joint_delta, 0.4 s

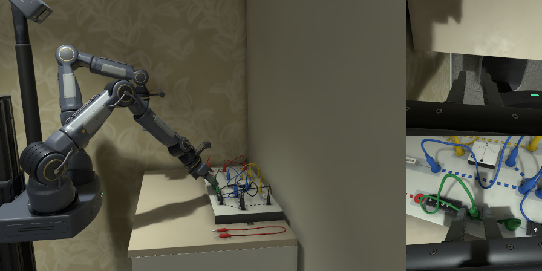R joints -44 69 -25 80 -25 5 37, 622 111 862, 60 23 -76, 35 -94 0, 25. L joints 7 -4 0 109 -21 72 -2, 342 323 1068, 1 0 -100, 0 -100 0, 25. Torso joints 514. Base. Camera 462 -1405 1371, 8 98 -20, 100 -9 -3

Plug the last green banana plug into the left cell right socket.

R533413561524500620457501 L500500500500500500501500 B500500500
